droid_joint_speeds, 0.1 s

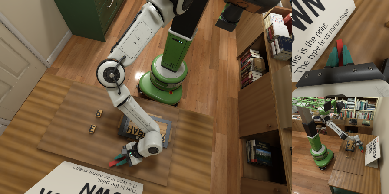R joints 17 72 -131 86 27 -84 -42, 919 81 45, 62 -47 -63, -60 -80 0, 19. Torso joints 573. Base. Camera 862 155 794, -38 -16 -91, -49 87 6

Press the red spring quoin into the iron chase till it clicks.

[0.14, 0.05, 0.18, 0.23, -0.04, -0.19, -0.15, 1.00, 0.001, 0.000, 0.000, 0.00]
